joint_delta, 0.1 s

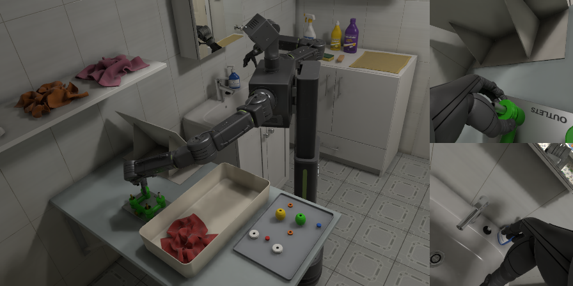R joints 92 130 -82 127 -100 64 -155, 273 -536 206, 0 0 -100, 90 -43 0, 81, tips 13 -10 103, 18 89 104, 3 90 105, -11 90 102, -24 88 86. L joints 80 64 -98 55 134 -65 -83, 539 458 56, -1 1 -100, -50 87 1, 30, tips 14 -18 104, 20 -61 105, 5 -61 105, -9 -34 48, -18 -34 44. Torso joints 742. Base. Camera -204 1449 1038, 30 -78 -55, -95 -29 -11

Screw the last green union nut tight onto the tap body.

R500502501501502500498500t500500500 L494455510418514408389485t499481495i499511497m500511496r500500500l500499499 B500500500
